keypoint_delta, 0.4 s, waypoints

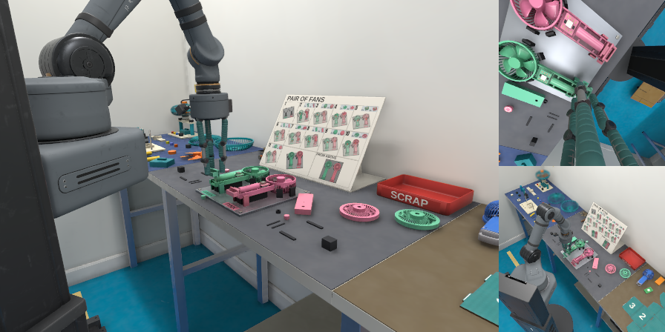R -105 234 849, 1 100 -1, 34 -1 -94, 31. Base. Camera 319, -1 26 96, 100 3 0

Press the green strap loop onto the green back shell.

R490512513507501489492501511 B500500500
